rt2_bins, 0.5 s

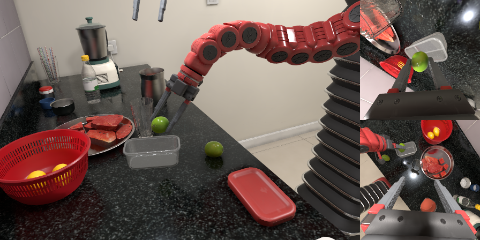R 688 -236 381, 33 29 -90, 75 -66 6, 80. L 741 9 117, 59 -3 -80, -59 67 -46, 45. Camera 917 691 462, -29 -85 -44, -93 35 -6

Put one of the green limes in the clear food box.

0 128 128 128 128 128 128 0 138 132 124 125 126 129 120
